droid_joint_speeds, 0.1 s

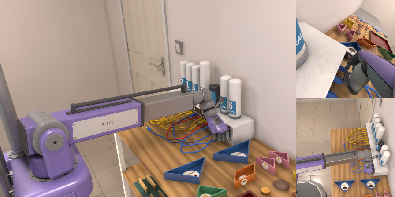R joints -10 81 253 -30 -82 114, 802 47 30, 18 14 -97, -9 -98 -16, 0, tips 15 40 105, 19 54 103, 6 33 79, -8 29 71, -16 30 61. Torso joints 707. Base. Camera 22 -888 767, 38 84 -38, 89 -45 -11

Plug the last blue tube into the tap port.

[-0.02, -0.01, 0.039, -0.05, -0.08, 0.14, 1.00, 0.000, 0.000, 0.000, 0.000, 0.000, 0.000, 0.000, 0.000, -0.011, 0.001, -0.003, -0.010, 0.000, 0.000, 0.000, 0.000, 0.000, 0.000, 0.00]
